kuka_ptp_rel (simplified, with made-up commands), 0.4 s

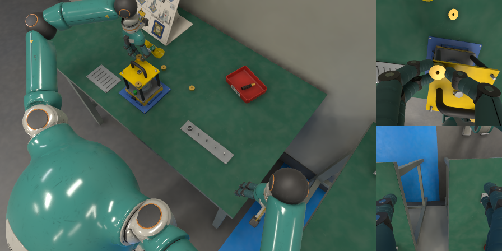R joints 115 127 -55 119 122 -108 -61, 322 -427 203, 1 1 -100, 0 100 1, 126, tips 0 -75 146, 12 74 147, -12 74 147. L joints 133 81 -80 100 -70 99 -35, 512 253 151, 0 1 -100, 8 -100 -1, 14, tips 0 15 144, 12 -17 146, -12 -15 145. Torso joints 321. Base. Camera 98 -376 968, 33 31 -89, 65 -76 -2

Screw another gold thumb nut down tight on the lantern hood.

R: PTP_REL {A1 -0.03, A2 0.03, A3 -0.07, A4 0.00, A5 -0.03, A6 0.06, A7 -0.06}
L: PTP_REL {A1 -1.89, A2 0.18, A3 2.61, A4 0.45, A5 -0.45, A6 0.63, A7 -44.87}
L: GRIP(0.0)
L: SET_thumb({thumb_x 0.0, thumb_y 2.3, thumb_z 1.2})
L: SET_index({index_x 0.0, index_y -1.1, index_z 1.1})
L: SET_middle({middle_x 0.0, middle_y -2.0, middle_z 1.1})
